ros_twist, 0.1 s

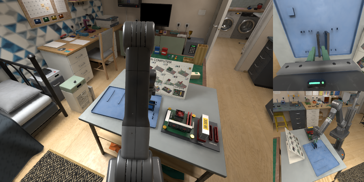R 549 -105 98, 0 0 -100, 95 -30 0, 21. Base. Camera -83 -3 744, 76 -2 -65, -3 -100 0

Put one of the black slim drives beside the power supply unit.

twist: {linear: {x: -0.001, y: -0.001, z: -0.053}, angular: {x: 0.00, y: 0.00, z: 0.00}}
gripper: {position: 0.021}
cmd_vel: {linear: {x: 0.000, y: 0.000}, angular: {z: 0.00}}
